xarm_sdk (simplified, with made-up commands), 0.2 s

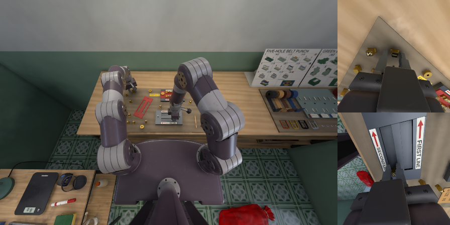R 352 -39 50, -4 0 -100, 100 0 -4, 15. L 611 304 36, 6 3 -100, 48 -88 0, 34. Base. Head 0 62. Camera 8 2 793, 47 0 -88, 0 -100 0
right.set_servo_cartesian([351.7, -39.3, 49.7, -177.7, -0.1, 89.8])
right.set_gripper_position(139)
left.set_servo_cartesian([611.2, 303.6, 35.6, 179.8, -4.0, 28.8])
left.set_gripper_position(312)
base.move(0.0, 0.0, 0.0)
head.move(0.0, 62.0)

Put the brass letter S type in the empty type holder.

right.set_servo_cartesian([351.0, -41.3, 46.0, -179.6, 0.0, 89.8])
right.set_gripper_position(81)
left.set_servo_cartesian([611.1, 304.6, 32.3, 179.8, -4.1, 28.8])
base.move(0.1, -0.1, 0.0)
head.move(0.1, 61.9)
